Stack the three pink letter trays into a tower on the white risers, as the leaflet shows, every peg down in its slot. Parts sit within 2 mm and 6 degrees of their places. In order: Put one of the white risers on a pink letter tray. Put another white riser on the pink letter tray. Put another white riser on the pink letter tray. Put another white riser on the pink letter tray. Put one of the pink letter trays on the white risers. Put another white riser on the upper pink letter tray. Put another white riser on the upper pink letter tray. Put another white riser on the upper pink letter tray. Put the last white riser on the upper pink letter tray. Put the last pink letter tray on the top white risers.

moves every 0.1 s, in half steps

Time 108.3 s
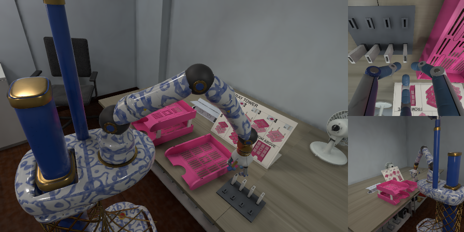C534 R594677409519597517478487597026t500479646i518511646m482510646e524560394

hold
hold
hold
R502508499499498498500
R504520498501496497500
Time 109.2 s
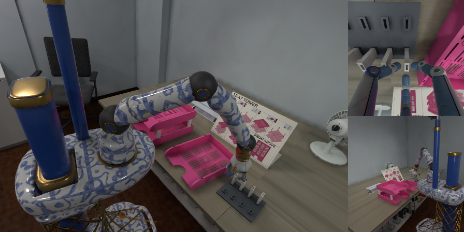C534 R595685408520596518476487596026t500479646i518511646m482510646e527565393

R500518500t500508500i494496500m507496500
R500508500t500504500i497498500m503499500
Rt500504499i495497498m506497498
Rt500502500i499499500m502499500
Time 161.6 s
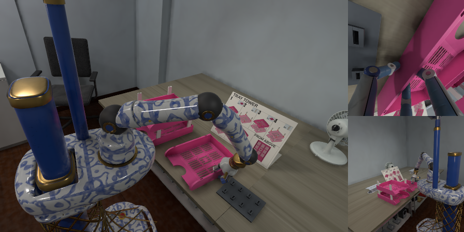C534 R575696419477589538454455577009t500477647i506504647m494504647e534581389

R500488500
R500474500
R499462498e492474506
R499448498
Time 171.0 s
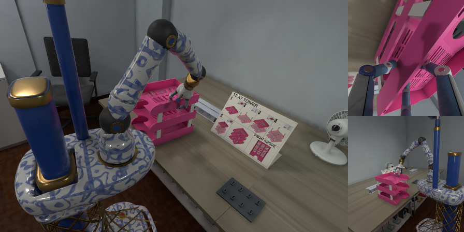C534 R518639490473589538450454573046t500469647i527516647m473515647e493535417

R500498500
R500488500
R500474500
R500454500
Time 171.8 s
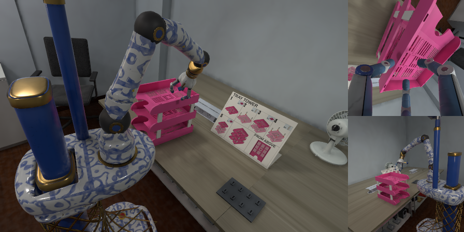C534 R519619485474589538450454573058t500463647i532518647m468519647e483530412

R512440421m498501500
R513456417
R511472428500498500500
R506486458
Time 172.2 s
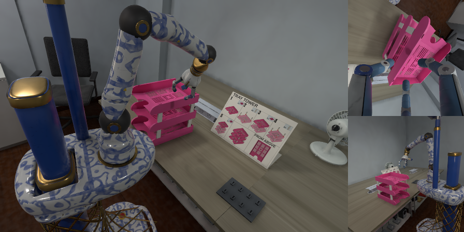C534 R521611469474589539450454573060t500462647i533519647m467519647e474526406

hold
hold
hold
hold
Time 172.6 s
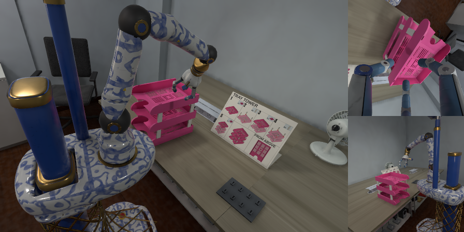C534 R521611469474589538450454573060t500462647i533519647m467519647e474526405

hold
hold
hold
hold
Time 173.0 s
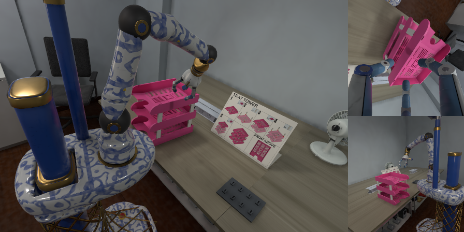C534 R521611469473589538450454573060t500462647i533519647m467519647e474526405

hold
hold
hold
hold
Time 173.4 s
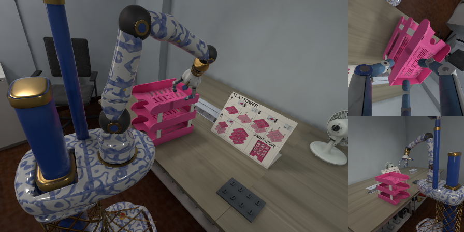C534 R521611469473589538450454573060t500462647i533519647m467519647e474526405

done
